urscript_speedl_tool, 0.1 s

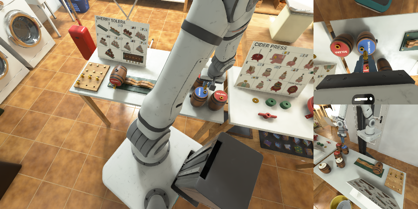R 276 622 471, 4 98 20, -98 0 22, 14. Base. Head -55 61. Camera 833, 0 87 49, 100 0 0

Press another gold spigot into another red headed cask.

speedl(in_tool([0.020, -0.240, 0.023, 0.00, 0.00, 0.00]), a=5)
rq_move(255)
set_base([0.000, 0.000, 0.00])
set_head([0.00, 0.00])
